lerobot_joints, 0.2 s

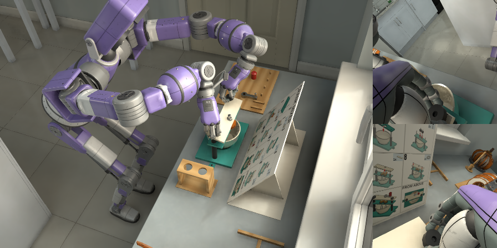R joints 147 19 -106 91 82 -104 126, 572 -93 172, 0 1 -100, 50 -87 -1, 20, tips 15 28 124, 24 62 125, 5 64 126, -10 43 56. L joints 130 26 -83 58 127 -97 -82, 570 93 172, 0 0 -100, 50 87 0, 20, tips 17 -30 124, 23 -64 125, 7 -66 124, -10 -42 56. Torso joints 301. Base. Camera 930 -969 1287, -31 59 -75, 92 38 -8
{"right_j1.pos": 147.1, "right_j2.pos": 18.6, "right_j3.pos": -106.0, "right_j4.pos": 90.7, "right_j5.pos": 82.2, "right_j6.pos": -104.1, "right_j7.pos": 126.0, "right_grip.pos": 21, "right_thumb_x.pos": 15.4, "right_thumb_y.pos": 28.1, "right_thumb_z.pos": 123.8, "right_index_x.pos": 24.5, "right_index_y.pos": 62.2, "right_index_z.pos": 125.2, "right_middle_x.pos": 5.4, "right_middle_y.pos": 64.1, "right_middle_z.pos": 125.7, "right_ring_x.pos": -10.0, "right_ring_y.pos": 42.6, "right_ring_z.pos": 55.7, "left_j1.pos": 129.6, "left_j2.pos": 25.8, "left_j3.pos": -83.4, "left_j4.pos": 57.7, "left_j5.pos": 126.5, "left_j6.pos": -96.7, "left_j7.pos": -82.2, "left_grip.pos": 21, "left_thumb_x.pos": 16.6, "left_thumb_y.pos": -29.9, "left_thumb_z.pos": 123.8, "left_index_x.pos": 23.4, "left_index_y.pos": -64.2, "left_index_z.pos": 125.2, "left_middle_x.pos": 6.7, "left_middle_y.pos": -65.8, "left_middle_z.pos": 124.4, "left_ring_x.pos": -9.9, "left_ring_y.pos": -42.3, "left_ring_z.pos": 56.0, "t1.pos": 301.2, "forward.pos": 0.0, "left.pos": 0.0, "turn_left.pos": 0.0}

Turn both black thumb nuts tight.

{"right_j1.pos": 147.9, "right_j2.pos": 16.5, "right_j3.pos": -107.6, "right_j4.pos": 88.2, "right_j5.pos": 85.0, "right_j6.pos": -105.5, "right_j7.pos": 130.0, "right_grip.pos": 5, "right_thumb_x.pos": 17.4, "right_thumb_y.pos": 51.2, "right_thumb_z.pos": 116.0, "right_index_x.pos": 21.8, "right_index_y.pos": 48.8, "right_index_z.pos": 120.4, "right_middle_x.pos": 5.2, "right_middle_y.pos": 49.2, "right_middle_z.pos": 119.5, "right_ring_x.pos": -9.9, "right_ring_y.pos": 42.0, "right_ring_z.pos": 56.1, "left_j1.pos": 129.7, "left_j2.pos": 23.1, "left_j3.pos": -83.4, "left_j4.pos": 53.7, "left_j5.pos": 126.4, "left_j6.pos": -100.7, "left_j7.pos": -87.6, "left_grip.pos": 5, "left_thumb_x.pos": 13.7, "left_thumb_y.pos": -53.7, "left_thumb_z.pos": 115.8, "left_index_x.pos": 21.6, "left_index_y.pos": -51.2, "left_index_z.pos": 120.0, "left_middle_x.pos": 6.2, "left_middle_y.pos": -54.9, "left_middle_z.pos": 120.1, "left_ring_x.pos": -9.9, "left_ring_y.pos": -43.1, "left_ring_z.pos": 56.1, "t1.pos": 301.6, "forward.pos": 0.0, "left.pos": 0.1, "turn_left.pos": 0.0}
